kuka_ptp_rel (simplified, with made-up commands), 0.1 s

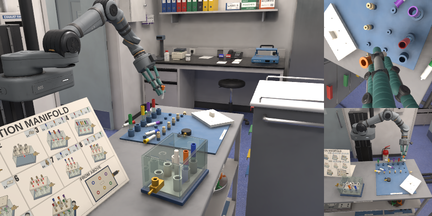R joints -25 -60 59 78 -60 62 136, 402 498 140, 55 -6 -84, -52 -80 -29, 18. Torso joints 896. Base. Camera 965 -757 509, -39 87 -31, 92 40 -3

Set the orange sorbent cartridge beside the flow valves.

PTP_REL {A1 -0.94, A2 0.69, A3 4.08, A4 -2.62, A5 -4.10, A6 0.26, A7 2.00}
GRIP(0.0)
